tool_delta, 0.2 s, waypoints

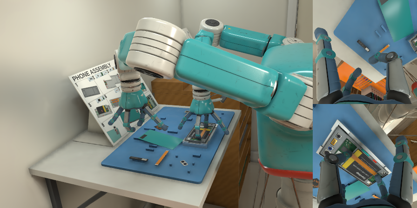R 127 441 912, -1 100 0, -42 -1 -91, 77, tips 0 -46 123, 86 0 117, 0 44 122, -85 0 116. L -93 355 787, 1 100 0, 42 0 91, 26, tips 0 20 111, 94 0 110, 0 -20 111, -96 0 109. Base. Camera 480, -3 33 94, 100 9 0

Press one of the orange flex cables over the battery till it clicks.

R500498502501501500498t500500501i507500494m500501501r493500495 L501500500500500500499t500500500i502500498m500500500r501500500 B500500500
